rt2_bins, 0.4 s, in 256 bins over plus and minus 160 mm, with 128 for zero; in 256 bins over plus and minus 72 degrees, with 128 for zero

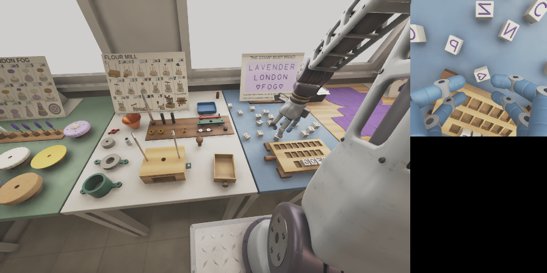R 716 -198 66, -1 0 -100, 46 -89 0, 33, tips 18 -25 130, 18 24 131, -18 28 147, -18 -28 147. Base. Camera 322 182 489, 67 -7 -73, -10 -99 0

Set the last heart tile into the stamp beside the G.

0 140 135 118 127 128 155 188 128 128 128 128 128 128 128 128 128 128 128 128 128 128 128
